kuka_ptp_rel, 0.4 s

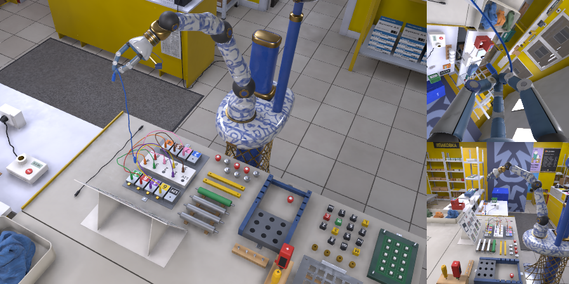R joints 62 19 58 56 -30 53 -1, 621 -262 1482, 80 -36 -48, 53 4 85, 0, tips 0 -4 147, 7 4 148, -6 5 148. Torso joints 573. Base. Camera 1518 589 2382, -62 -31 -72, -49 87 4

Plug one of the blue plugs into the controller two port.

PTP_REL {A1 3.71, A2 0.76, A3 -7.20, A4 -1.04, A5 2.88, A6 -0.74, A7 15.01}
GRIP(7.0)
